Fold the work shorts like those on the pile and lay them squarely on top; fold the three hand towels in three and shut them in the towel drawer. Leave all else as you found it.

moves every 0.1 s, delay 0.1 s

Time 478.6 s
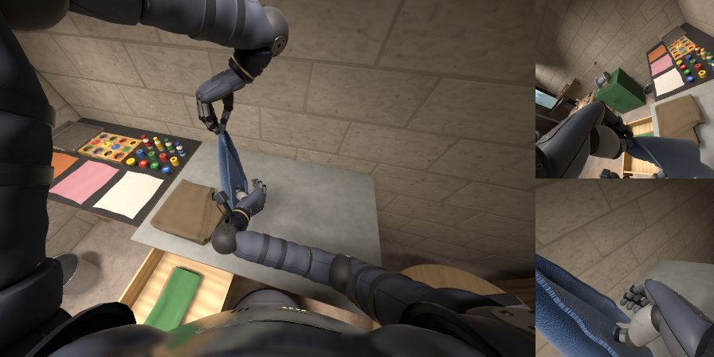C553 R482628339467542584593500537038t515520625i521574625m504573625r487574622l472576609e549627270 L469571345488598484598514511000t513463625i521450626m503449626r487453621l472451609e448501301 E500553

Rt500506500i500495500m500495500r500495500l500494500
hold
Rt500506500i500495500m500495500r500495500l500494500
Rt500505500i500495500m500495500r500495500l500495500
Rt500505500i500495500m500495500r500495500l500495500
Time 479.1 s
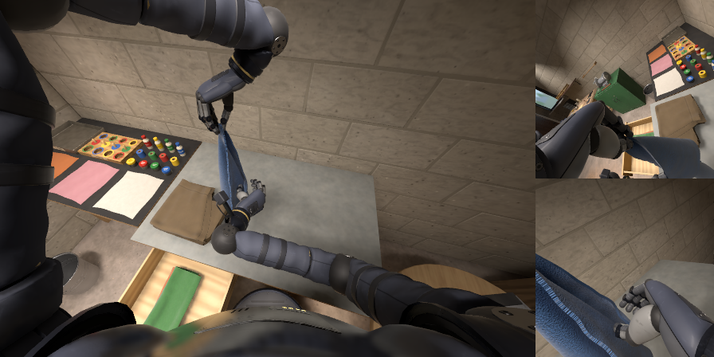C553 R482628339467542584593500537026t515527625i521568625m504568625r487568622l472569609e549627270 L469571345488598484598514511000t513463625i521450626m503449626r487453621l472451609e448501301 E500553

Rt500505500i500495500m500495500r500495500l500495500
Rt500505500i500495500m500495500r500495500l500495500
Rt500505500i500495500m500495500r500495500l501495500
Rt500505500i500494500m500495500r500495500l501495500
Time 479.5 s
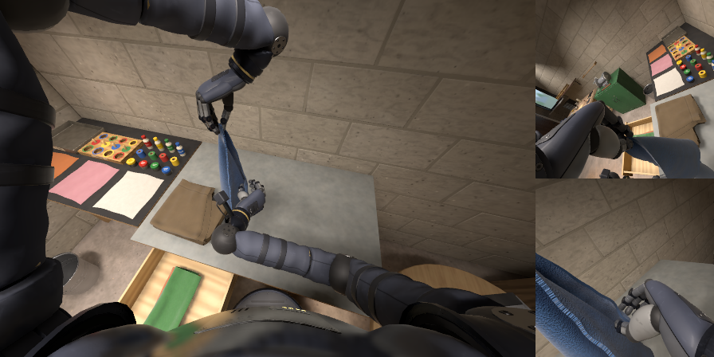C553 R482628339467542584593500537014t515533625i521561626m504561625r487561622l472562609e549627270 L469571345488598484598514511000t513463625i521450626m503449626r487453621l472451609e448501301 E500553

Rt500506500i500494500m500494500r500495500l500495500
Rt500506500i500494500m500494500r500495500l500495500
Rt500506500i500494500m500494500r500495500l500495500
Rt500507499i500493499m500494499r500495500l500495500
